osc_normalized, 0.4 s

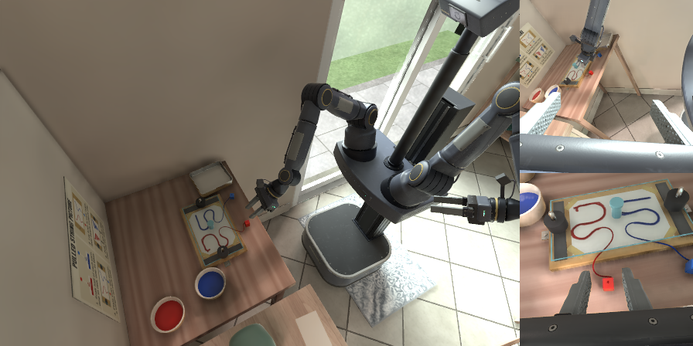R 675 -41 941, 70 -5 -71, -7 -100 0, 38. L 214 316 1213, 56 -71 -44, -80 -32 -51, 110. Base. Camera 896 501 1891, -27 -58 -77, -91 41 2

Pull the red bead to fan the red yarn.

[0.089, 0.000, -0.208, 0.000, 0.000, 0.000, 0.32, 0.000, 0.000, 0.000, 0.000, 0.000, 0.000, -1.00, 0.000, 0.000, 0.000]
